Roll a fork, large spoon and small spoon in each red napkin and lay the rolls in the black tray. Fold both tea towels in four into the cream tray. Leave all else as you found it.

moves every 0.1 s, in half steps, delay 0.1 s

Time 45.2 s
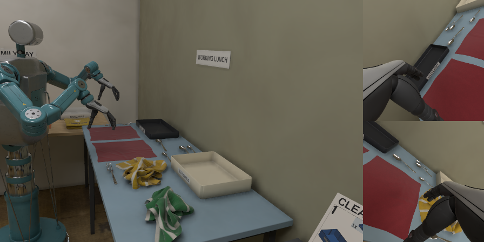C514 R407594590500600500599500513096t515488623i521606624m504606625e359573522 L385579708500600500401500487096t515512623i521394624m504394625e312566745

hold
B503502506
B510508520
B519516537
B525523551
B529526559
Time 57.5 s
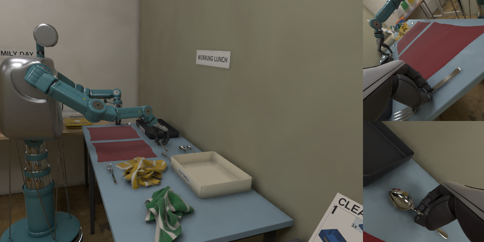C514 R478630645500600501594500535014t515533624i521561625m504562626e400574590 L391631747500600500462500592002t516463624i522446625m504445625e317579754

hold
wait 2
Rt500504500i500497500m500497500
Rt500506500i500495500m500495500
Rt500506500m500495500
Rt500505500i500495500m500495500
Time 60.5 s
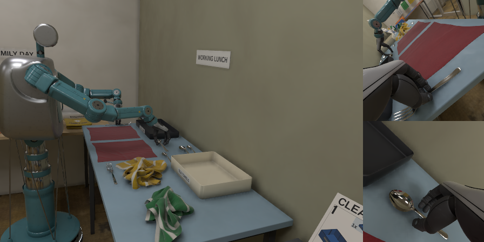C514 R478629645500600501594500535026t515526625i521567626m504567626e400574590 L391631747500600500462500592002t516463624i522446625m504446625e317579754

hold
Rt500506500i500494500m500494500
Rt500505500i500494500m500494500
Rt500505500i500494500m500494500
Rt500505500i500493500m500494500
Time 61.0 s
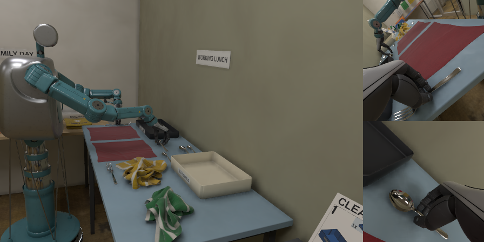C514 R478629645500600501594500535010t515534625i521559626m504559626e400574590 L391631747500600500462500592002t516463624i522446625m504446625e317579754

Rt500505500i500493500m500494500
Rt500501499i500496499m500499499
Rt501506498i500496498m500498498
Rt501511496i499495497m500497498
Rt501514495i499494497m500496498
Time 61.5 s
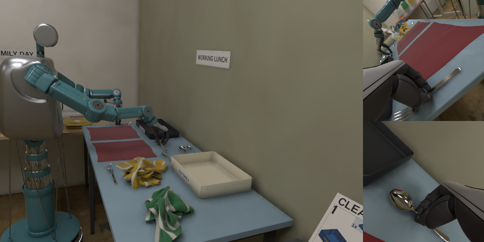C514 R478629645500600501594500535002t515537624i521552625m504555625e400574590 L391631747500600500462500592002t516463624i522446625m504446625e317579754

Rt501511496
Rt501508497i500494497m500497499
Rt500494502i500503501m500500501
Rt500497501i500501500m500502501
Rt501503499i500497499m500501500
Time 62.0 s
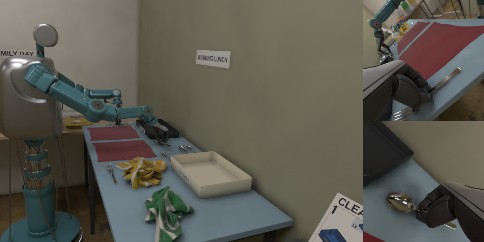C514 R478630645500600501594500535000t515541623i521553625m504551625e400574590 L391631747500600500462500592002t516463624i522446625m504446625e317579754

Rt502510497i499493498m500498499
Ri499493498 L500498500
Rt501503499i500499499m500502500 L499488497
Rt500492501i500508500m500510501 L501476498
R500498500t500485502i501515501m500515501 L502470494500494500500t503486496i498510496
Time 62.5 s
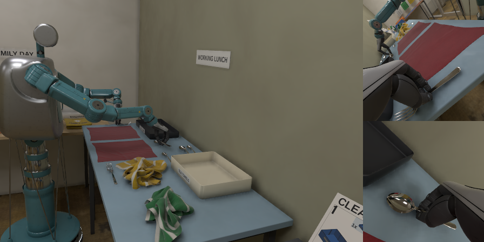C514 R478630645500600501594500535000t515542623i521552625m504553624e400574590 L391629747500600499462500592000t516459623i522449624m504448624e317579754

Rt500485502i500514501m500513501 L504470491500486500500t501491497m500501500
Rt500490501 L507474483500478500500
L508482481500478500500t499501501i501501501m500500502
L505492489500486500500t500500502i501501501
hold
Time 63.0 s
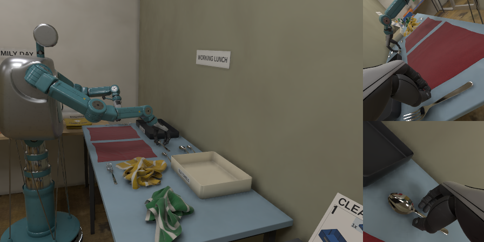C514 R478629645500600501594500535025t515527625i521567626m504567625e400574590 L393623743500600500449500586000t515459623i521448625m504450624e314579756

Lt501500500m500499501
L500500500t500496499i499504499m500501500
Lt500499499i499499500m500502499
Lt500513502i501483503m500509489
Lt500525503i499464503m501513471
Lt500547500i497457500m502507458
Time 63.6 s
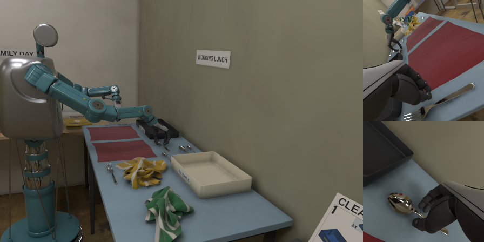C514 R478629645500600501594500535026t515527625i521567626m504567625e400574590 L393623743500600500448500585000t515461625i521445627m504453622e314579756

Lt501538498i496464496m501499465
Lt501527496i495479495m500494479
Lt500513497
Li498495498
Lm500499499
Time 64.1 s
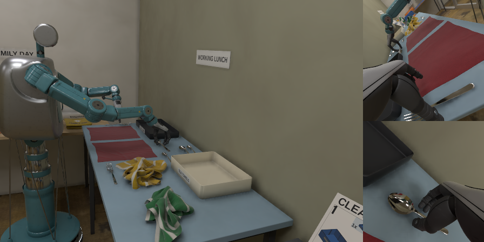C514 R478629645500600501594500535026t515527625i521567626m504567625e400574590 L393623743500600500448500585067t516509624i516396625m506457576e314579756

Lt500495501i500503501
Lt500489501i500508501
L499502502500502500500t500486500i500513501
L500504504500504500500t500488496
L500506504500504500500t500489491i500505498
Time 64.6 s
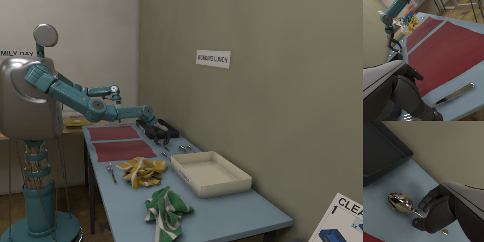C514 R478629645500600501594500535026t515527625i521567626m504567625e400574590 L393623744500600500448500586056t515501624i516405627m506456575e314579756

L500506506500506500500t500487484i499506490
L498506506500506500500t500490486i500511483
L500508506500506500500t501489491i501510484
L500508506500506500500t501489496i501509490
L500508506500508500500t501490499i501510497
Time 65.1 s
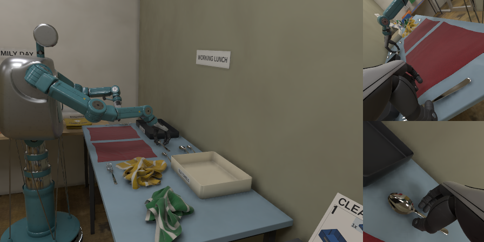C514 R478629645500600501594500535026t515527625i521567626m504567625e400574590 L392625745500600500453500588029t516483608i516422611m506456575e315579755

L500508506500508500500t501490499i501510499
L500508506502506501500t500497500i500503500
L500506506502506501500t500503499i500501499m500500499
L500506506500506500500t499507500i500503500
L500506504500506500500t500501500i500505500
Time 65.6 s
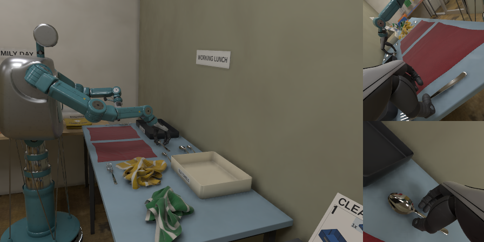C514 R478629645500600501594500535026t515527625i521567626m504567625e400574590 L392626747500600500459500591014t517473606i517431607m506456575e317578755

Lt500497500
L499502502500502500500t501496500i500503500
L499502502t501496500m500500501
Lt501500500i500501500
Lt500497499i501504499m500500499
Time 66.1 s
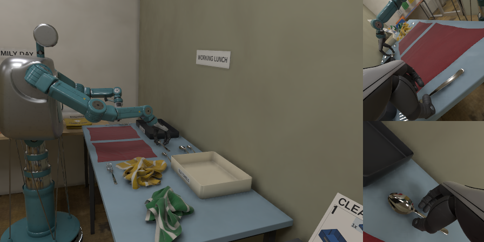C514 R478629645500600501594500535026t515527625i521567626m504567625e400574590 L392627748500600500461500592011t517472606i518436608m506456574e318578754

Lt500499500i500501500m499500500
Lt500499499i500502499
Lt500499500i500498500m500500501
hold
Li500499501
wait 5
L501504503
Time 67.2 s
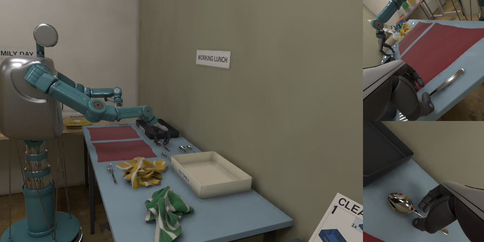C514 R478629645500600501594500535026t515527625i521567626m504567625e400574590 L392627748500600500461500592008t518469606i518437608m506456574e318578754

L501510503
L503516503
L502520505
L503522503
L501522503
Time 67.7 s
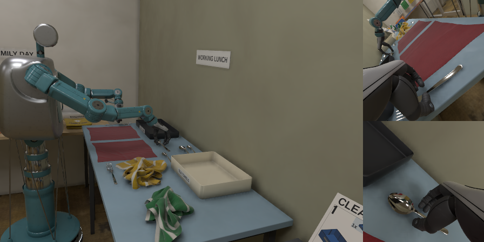C514 R478629645500600501594500535026t515527625i521567626m504567625e400574590 L393631748500600500461500592008t518469606i518437608m506456574e319578753

L500518500
L500512500
L500506500
L500502500
hold
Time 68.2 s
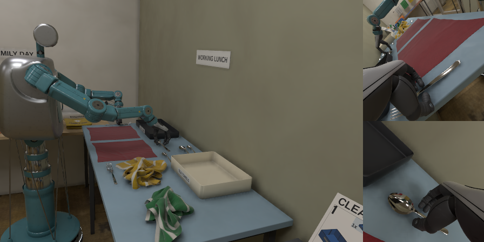C514 R478629645500600501594500535026t515527625i521567626m504567625e400574590 L393634749500600500461500592008t518469606i518437608m506456574e320579752

hold
Lt500495501i500505500
hold
Lt500496500i500505500
Li501505500
Lt500499500i501505500
Lt500499500i501505500
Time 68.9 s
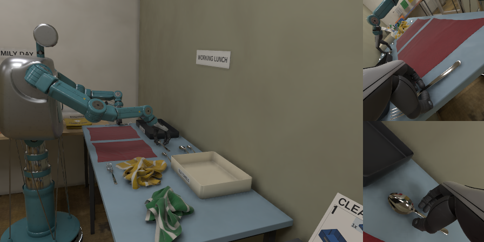C514 R478629645500600501594500535026t515527625i521567626m504567625e400574590 L393634749500600500461500592000t518465606i518442608m506456574e320579752

Lt500498500i500505499
Lt500500499i500502499m500500499
Lt500498498i500503498m500500497
hold
Lt501496498i501504498m500500497
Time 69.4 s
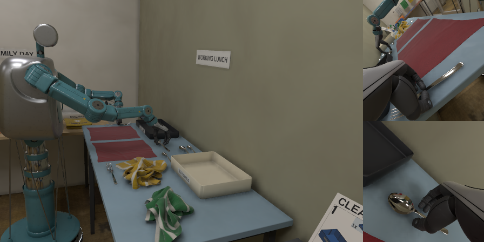C514 R478629645500600501594500535026t515527625i521567626m504567625e400574590 L393634749500600500461500592000t517465606i519446608m506456573e320579752

Lm500500497
Lm500500497
Lm500500497
Lm500500497
L500500500
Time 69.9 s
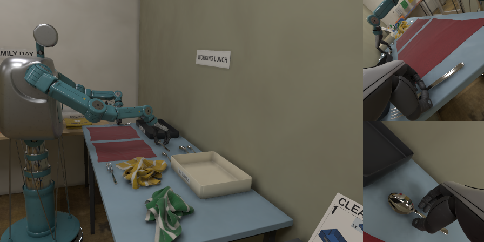C514 R478629645500600501594500535026t515527625i521567626m504567625e400574590 L393634749500600500461500592000t518464606i519447608m506456568e320579752

L500494500m500500497
L500486500
L500482500
L500480500
L500480500
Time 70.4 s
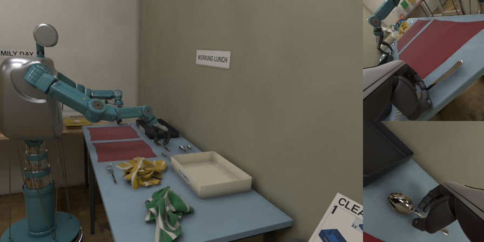C514 R478629645500600501594500535026t515527625i521567626m504567625e400574590 L393632749500600500461500592000t518464606i519447608m507456565e320578753

L500482500
L500488500
hold
hold
hold
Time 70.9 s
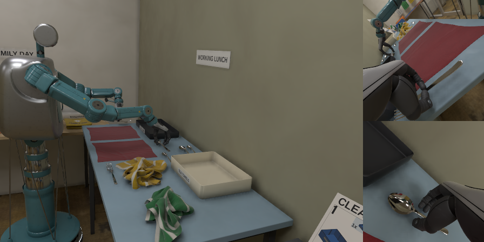C514 R478629645500600501594500535026t515527625i521567626m504567625e400574590 L393628749500600500461500592000t518464606i519447608m507456565e319577754

L501498498500496500500
L502496494500492500500
L505496489500488500500
L506494485500484500500
L508490481500478500500
L508490480500474500500
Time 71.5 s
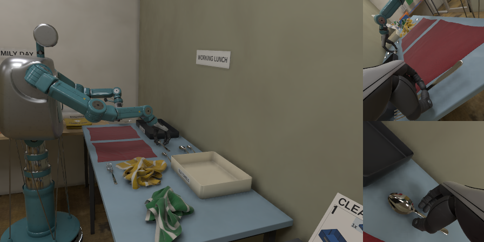C514 R478629645500600501594500535026t515527625i521567626m504567625e400574590 L394627746500600500452500588000t518464606i519447608m507456565e316579754

L509490478500472500500
L509492478499472497500
L509494478499472497500
L509496478500472500500
L510496476500472500500
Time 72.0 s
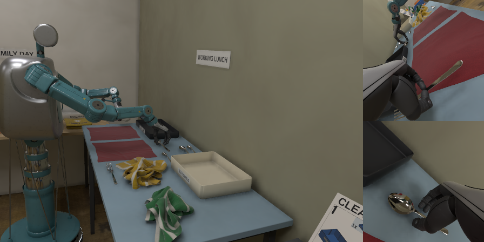C514 R478629645500600501594500535026t515527625i521567626m504567625e400574590 L396625741500600500433500574000t518464606i519447608m507456565e312582754

L511500474500472500500
L511500474500472500500
L511500474500472500500
L511500474500472500500
L511500474500472500500
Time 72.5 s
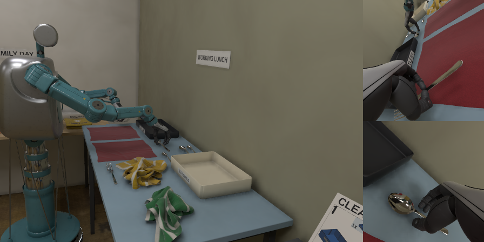C514 R478629645500600501594500535026t515527625i521567626m504567625e400574590 L399625734500600500415500553000t518464606i519447608m507456565e310586752

L512500475500472500500
L512500475500472500500
L511502474500472500500
L511502474500472500500
L512500475501472498500
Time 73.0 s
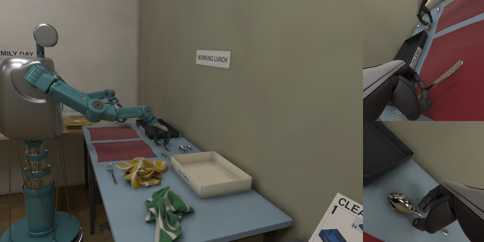C514 R478629645500600501594500535026t515527625i521567626m504567625e400574590 L402625728500600500405500532000t518464606i519447608m507456565e310589749

L512500475501472498500
L511502474500472500500
L511502474500472500500
L511502472500474500500
L511502472500474500500
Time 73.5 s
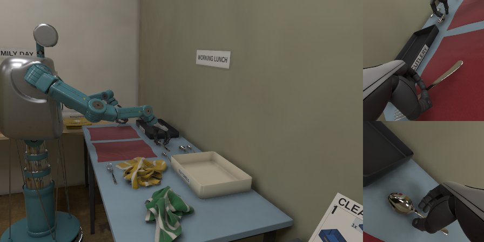C514 R478629645500600501594500535026t515527625i521567626m504567625e400574590 L405625721500600500400500506000t518464606i519447608m507456565e313593742

L512502475500472500500
L512502477500472500500
L510502476500472500500
L511504474500472500500e519508469
L511508474502472501500
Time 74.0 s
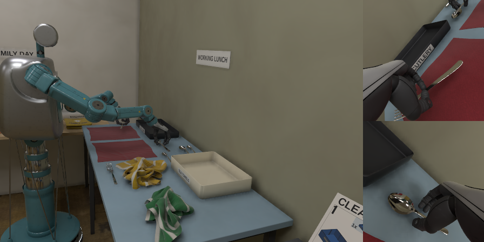C514 R478629645500600501594500535026t515527625i521567626m504567625e400574590 L408626714500600500402500479000t518464606i519447608m507456565e318597731

L510510476502474501500
L507512477500476500500
L504516484500480500500e511502485
L504522491e506496500
L503524497e501496507
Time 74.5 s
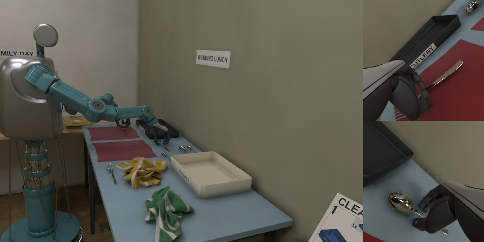C514 R478629645500600501594500535026t515527625i521567626m504567625e400574590 L410629708500600500409500459000t518464606i519447608m507456565e322599725

L501516498e498498504
Le499500502
hold
hold
hold
L500502500
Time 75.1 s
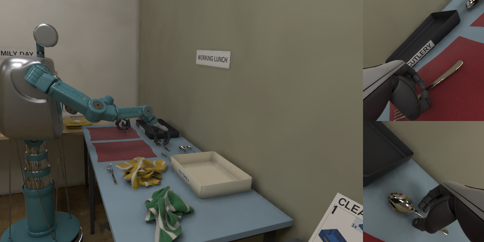C514 R478629645500600501594500535026t515527625i521567626m504567625e400574590 L411632708500600500409500459000t518464606i519447608m507456565e322598726

L500504500
L500506500
L500506500
hold
hold
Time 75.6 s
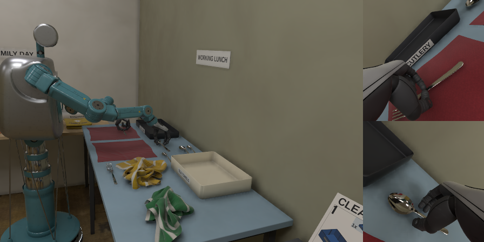C514 R478629645500600501594500535026t515527625i521567626m504567625e400574590 L411634708500600500409500459000t518464606i519448608m507456565e322598726

hold
Lt500499499i500501499
Lt499500500i500501500
Lt500501500i500499500
Lt500502500i500498500
Lt501503500i500497500
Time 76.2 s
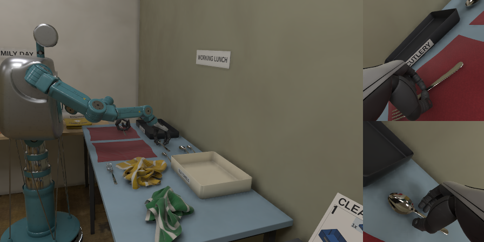C514 R478629645500600501594500535026t515527625i521567626m504567625e400574590 L411634708500600500409500459000t518464606i519447608m507456565e322598726

Lt500504500i499495500m500500501
Lt500508501i499489500m500500505
Lt499506500m500500506
Lt499503500i499493500m500500506
Lm500500505
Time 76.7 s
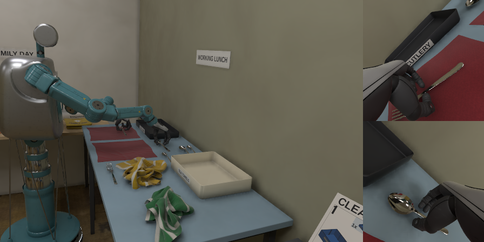C514 R478629645500600501594500535026t515527625i521567626m504567625e400574590 L411634708500600500409500459010t518472606i518437608m507456569e322598726

hold
hold
L500488500
R500498500 L500474500
R500496500 L498456504
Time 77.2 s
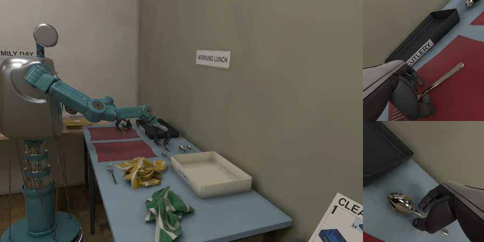C514 R478629645500600501594500535026t515527625i521567626m504567625e400574590 L411633708500600500409500459011t517472606i518434608m507457574e322598726

R500494500 L496444509
R500494500 L490440530
R500494500 L481442553500502500500
R500494500 L473450571500504500500
R500492500 L470460578500504500500
